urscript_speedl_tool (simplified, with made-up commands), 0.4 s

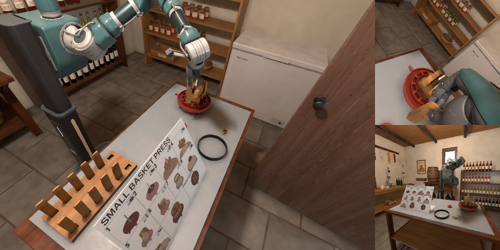R 50 466 721, 0 100 0, 7 0 100, 6, tips 15 35 124, 24 57 126, 7 57 125, -10 43 56, -22 41 51. Base. Camera 1549, 6 72 69, 100 -8 0

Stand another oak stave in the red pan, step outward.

speedl(in_tool([-0.153, 0.200, -0.063, 0.01, 0.00, -1.23]), a=5)
rq_move(255)
set_thumb([0.000, 0.000, 0.000])
set_index([0.000, 0.000, 0.000])
set_middle([0.000, 0.000, 0.000])
set_ring([0.000, 0.000, 0.000])
set_little([0.000, 0.000, 0.000])
set_base([0.000, 0.000, 0.000])
